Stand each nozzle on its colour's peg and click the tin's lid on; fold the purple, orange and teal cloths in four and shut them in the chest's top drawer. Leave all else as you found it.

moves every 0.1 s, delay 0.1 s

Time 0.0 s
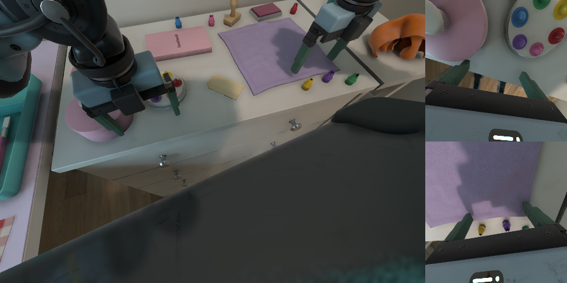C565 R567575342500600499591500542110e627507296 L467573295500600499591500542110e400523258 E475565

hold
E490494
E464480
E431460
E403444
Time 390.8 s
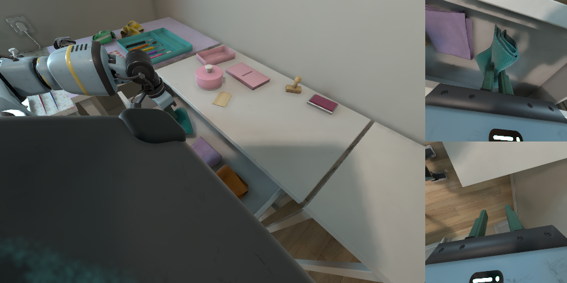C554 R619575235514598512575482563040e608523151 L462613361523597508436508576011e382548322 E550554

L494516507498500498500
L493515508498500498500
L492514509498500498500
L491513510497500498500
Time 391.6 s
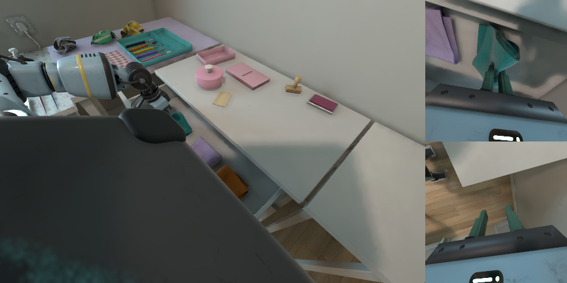C554 R619575235514598512575482563040e608522151 L455625369529596501436518575011e382549322 E550554

L490511512498500498500
L490510512497500498500
L490509512497500498500
L490508511498500498500
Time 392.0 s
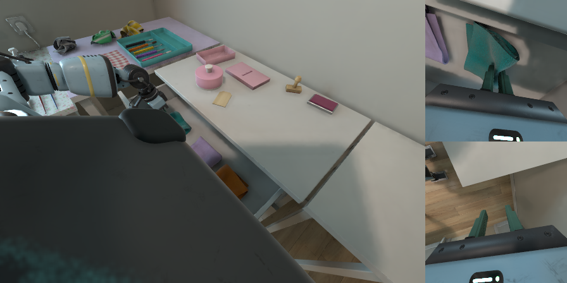C554 R619575235514598512575482563040e608522151 L451630374531595498437522574011e384548324 E550554

L491506509498500498500
L494504507
L496503505499500499500
hold
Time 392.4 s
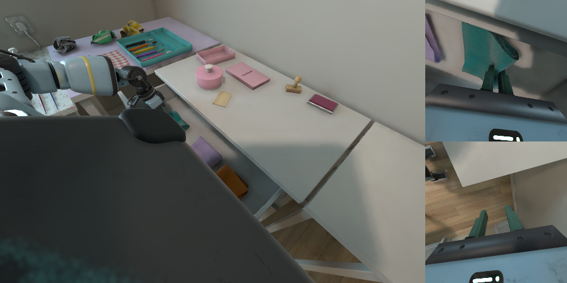C554 R619575235514598512575482563040e608522151 L448632378533594497437525574011e385548325 E550554

hold
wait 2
L500501500
L500503501
L500505501e503496504
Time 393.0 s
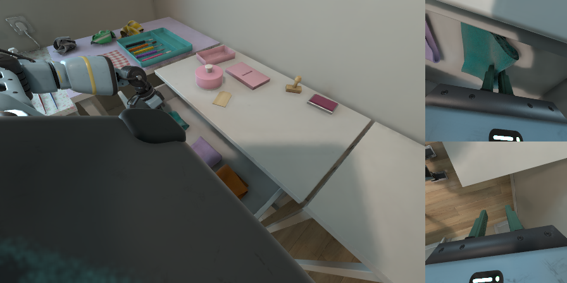C554 R619575235514598512575482563040e608522151 L447632378533594497437525574011e385548326 E550554

L499506500e503495504
L499506500e503496504
L500504501499500499500
hold
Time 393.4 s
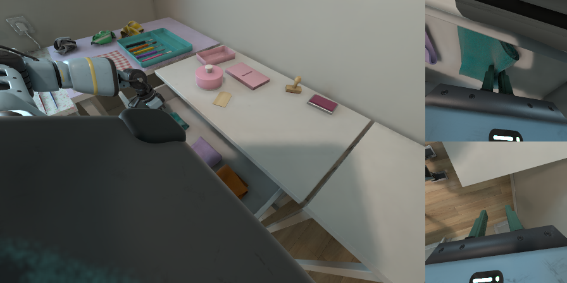C554 R619575235514598512575482563040e608523151 L447635378533594496437525574011e387547328 E550554

hold
L498500502500500500516
L495499505500500500532
L494499507
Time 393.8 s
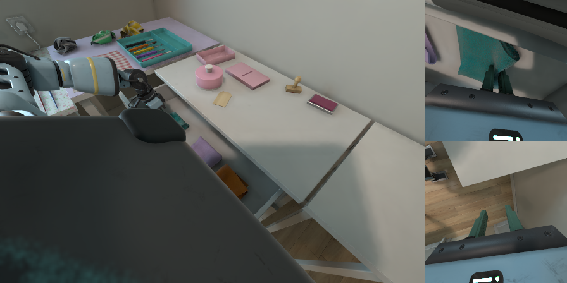C554 R619575235514598512575482563040e608522151 L447635379534594496437525574021e387547328 E550554

L494499507500500500531
L494499507
L494497507
L494493505
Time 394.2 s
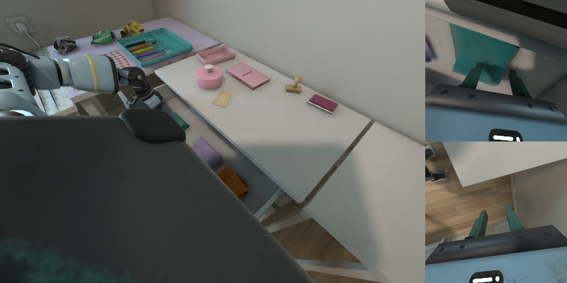C554 R619575235514598512575482563040e608522151 L444634382534594496437525574059e387547328 E550554

L494487503
L493480501
L494476499
L499475495501500502500
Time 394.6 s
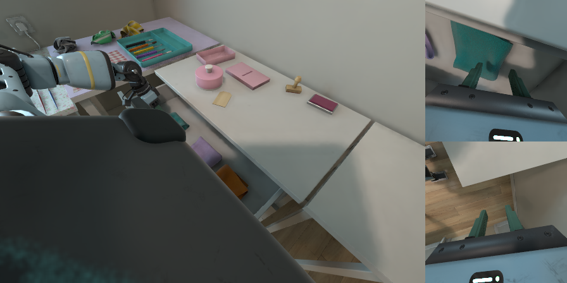C554 R619575235514598512575482563040e608522151 L441628383534594496438525574059e384546325 E550554

L505477491503500504500e492501490
L509478487504500504500e492501490
L511478486504500504500e493499491
L512478485503500504500e495500493
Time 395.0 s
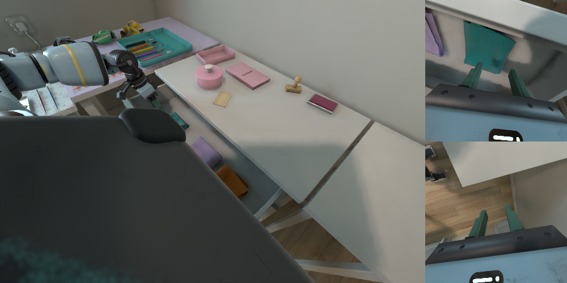C554 R619575235514598512575482563040e608522151 L443617379529596501437519575059e381546320 E550554

L512479486503500504500
L512481487503500504500
L510484489503500503500
L507487492502500502500
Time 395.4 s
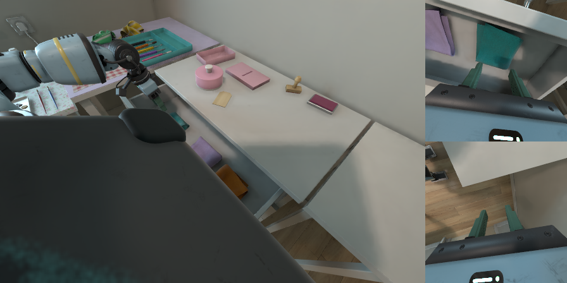C554 R619575235514598512575482563040e608523151 L448609373523597505436511576059e379546319 E550554

L504491494501501502500
L503496497
L501499499500500500500
hold
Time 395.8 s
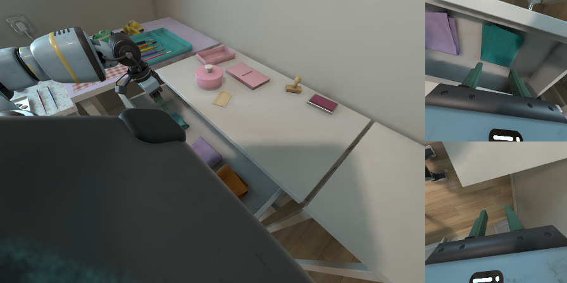C554 R619575235514598512575482563040e608522151 L450606371521598507436508576059e379545319 E550554

hold
L504500496500504501492
L507499492501508502500
L511497487501512502500
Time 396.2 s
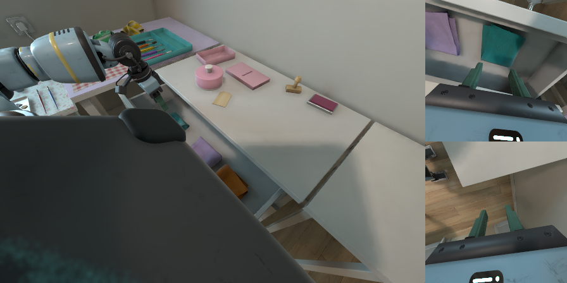C554 R619575235514598512575482563040e608522151 L451606370520598506439508579051e380545319 E550554

L514496484502515503500
L515497484502516503500
L515497484501516504500
L514497483501516504500e506500508
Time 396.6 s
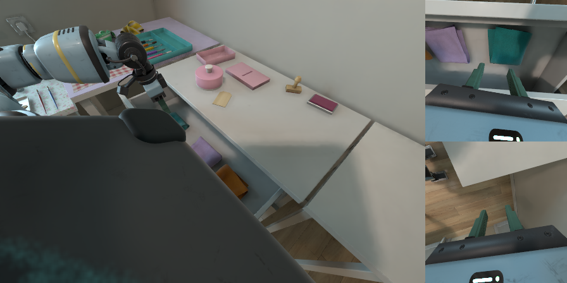C554 R619575235514598512575482563040e608522151 L457604363517598505457503590051e382544322 E550554

L515496483502516503500e506501508
L515496483502516503500e507500508
L515496484501516503500e509498510
L514497484501516504500e510499511
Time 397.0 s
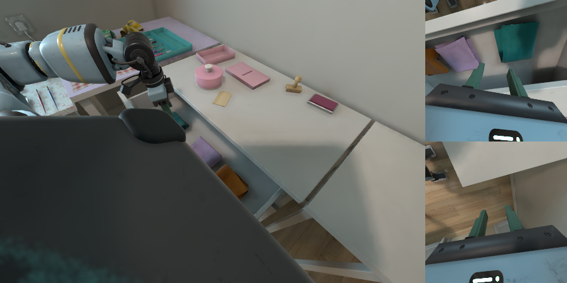C554 R619575235514598512575482563040e608522151 L463602356513599504480499598051e385543326 E550554

L514497484501516503500
L515497483502516503500
L515496483502515503500
L515497483501516504500
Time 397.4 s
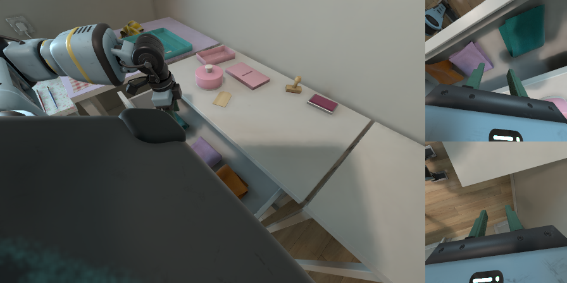C554 R619575235514598512575482563040e608522151 L469601349509599504504496600051e390543331 E550554

L516499482501516504500
L518500481501515503500
L519502479500515502500
L520504476500515501500
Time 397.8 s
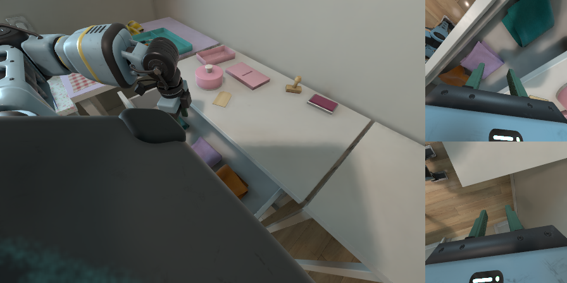C554 R619575235514598512575482563040e608522151 L476601341505600504527495596051e398542338 E550554

L522506475499515501500
L523507474499515502500
L523508474499515502500
L523508473499515501500e536496518
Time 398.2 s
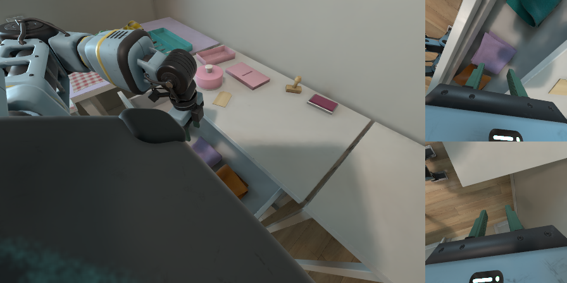C554 R619575235514598512575482563040e608522151 L485603330503600502549496587051e411542347 E550554

L522507473499515501500e537496516
L522506474499515501500
L523508473499515501500
L522511475499513501500
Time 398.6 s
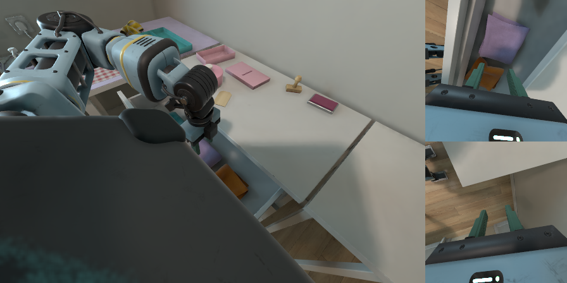C554 R618575235514598512575482563040e608522151 L495606319501600501567498574051e429541353 E550554

L519514477499511501500
L515517482499507501500
L511519486
L507516491500500499500
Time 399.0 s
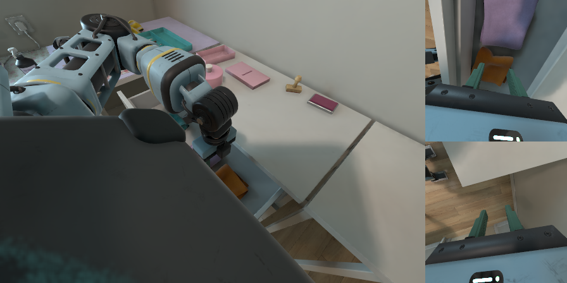C554 R618575235514598512575482563040e608522151 L502612310499600500577501564051e443544355 E550554

L504512494
L502506497
L501502499
hold
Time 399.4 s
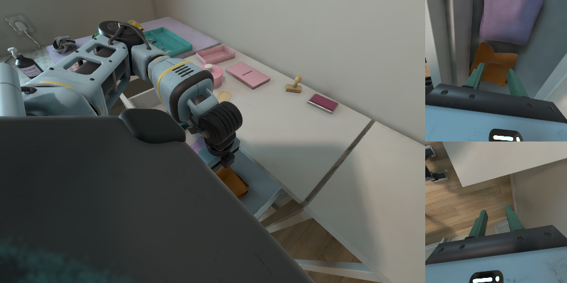C554 R618575235514598512575482563040e608522151 L504617308500600500577500564051e445546355 E550554

hold
L501507500500500500486
L501515501
L501518501
L501517501
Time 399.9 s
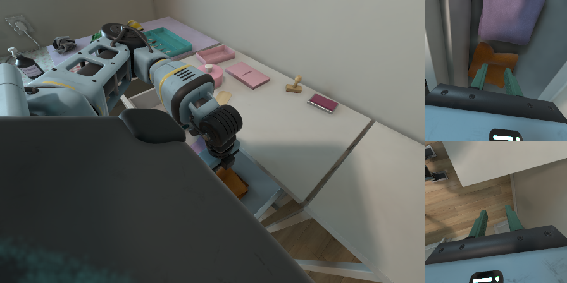C554 R618575235514598512575482563040e608522151 L504621308500600500576500564037e446549355 E550554

L502515500
L501511500e504502499
L500506500
hold
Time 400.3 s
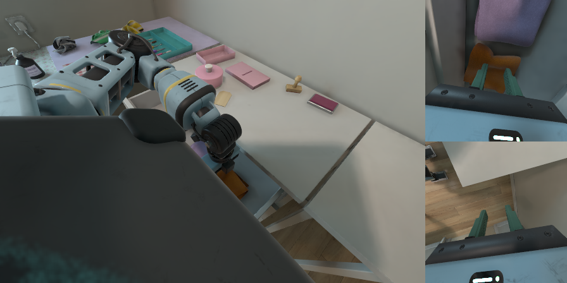C554 R619575235514598512575482563040e608522151 L505627308500600500576500564037e448551355 E550554

hold
hold
hold
L500502501
L500504501
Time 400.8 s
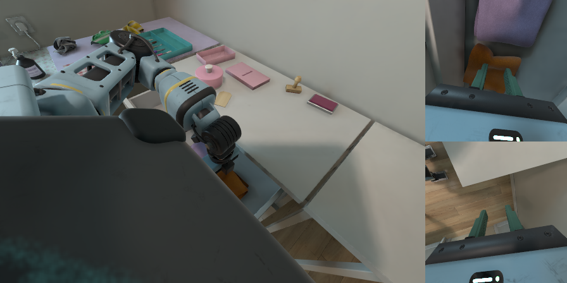C554 R619575235514598512575482563040e608522151 L505627308500600500576500564037e448551355 E550554

L500505500
L500506500
L500506500
L500506500
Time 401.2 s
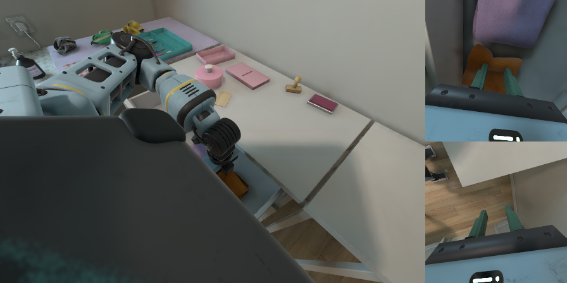C554 R619575235514598512575482563040e608522151 L505630308500600500576500564037e448553355 E550554

L500506501
L499506501
L499506500
L500506500
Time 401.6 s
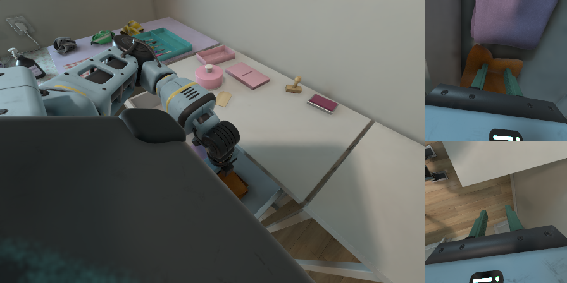C554 R619575235514598512575482563040e608522151 L505632309500600500576500565037e448554354 E550554

L500505500
L500505500500500501500
L500506500
L500507500
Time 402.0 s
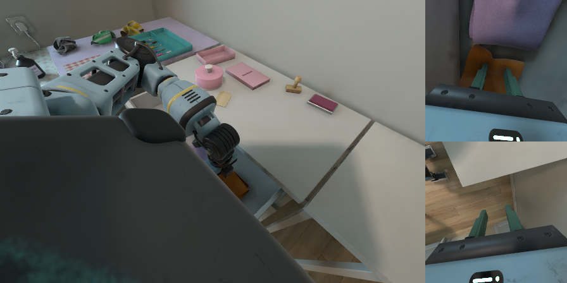C554 R619575235514598512575482563040e608522151 L505635309499600500576501564036e449555354 E550554

L499506501
L499506501
L500506500
L500505500
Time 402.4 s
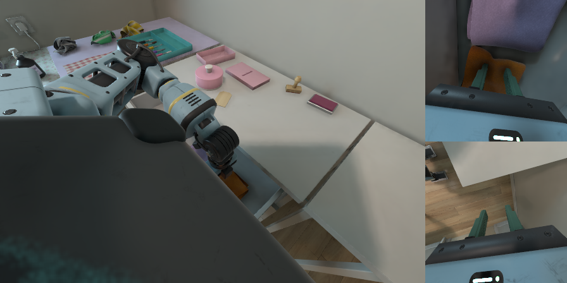C554 R619575235514598512575482563040e608522151 L505637309499600500576500565036e449556354 E550554

L500499500
L499499500
hold
hold
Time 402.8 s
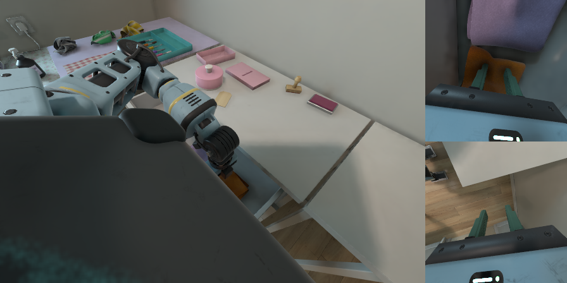C554 R619575235514598512575482563040e608522151 L505636309499600500576500564036e449556354 E550554

hold
hold
hold
L499494500
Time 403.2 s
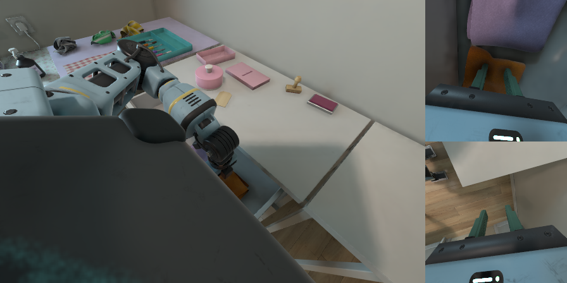C554 R619575235514598512575482563040e608522151 L505636309499600500576500565036e449556354 E550554

L499486501
L499478501
L499473501500499499500
L498470502
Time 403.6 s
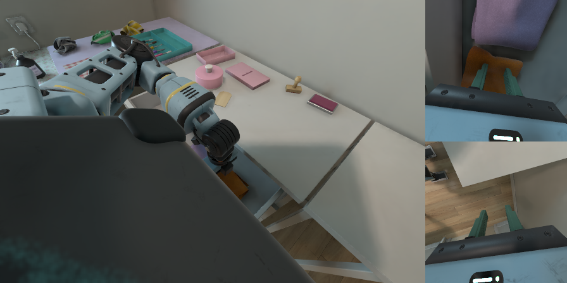C554 R619575235514598512575482563040e608522151 L504628309500600500576500565037e446552355 E550554

L496471503
L495472506500498500500
L493473508500495500500e485483500
L491474510500493501500
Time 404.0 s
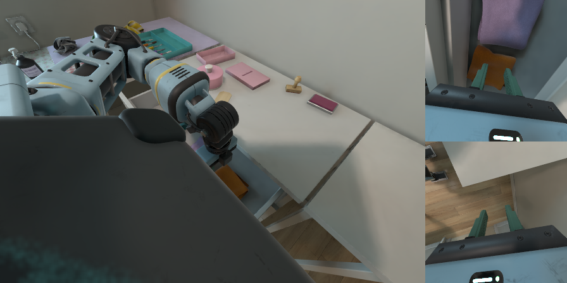C554 R619575235514598512575482563040e608522151 L502615311501600500574499568037e440546355 E550554

L490476511500492501500
L490478512500493500500
L491482511500494500500
L493486508500495500500
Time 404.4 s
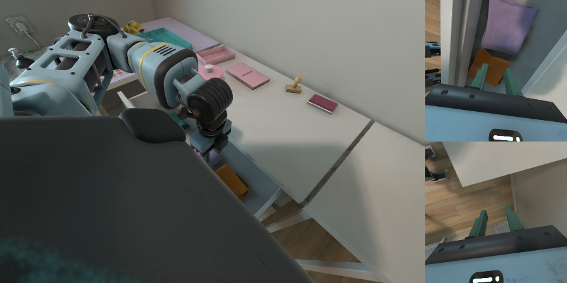C554 R619575235514598512575482563040e608523151 L498606316500600500566500575037e431542354 E550554

L496491505500497500500
L498495503
hold
hold
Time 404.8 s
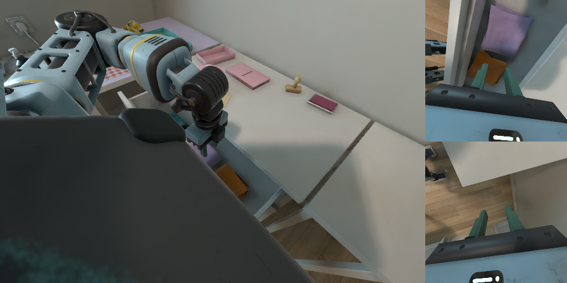C554 R619575235514598512575482563040e608522151 L497603317501600500564500577037e429541353 E550554

hold
L501495507500498500497
L502490514500496500500
L502485521500495500500
L503481527500495501500
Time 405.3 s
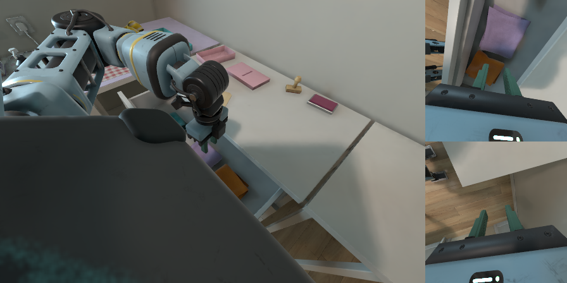C554 R619575235514598512575482563040e608523151 L497601320500600500562500579034e427540353 E550554

L503480529500494501500
L503481529500494500500
L503484530500494500500
L504489531500495500500
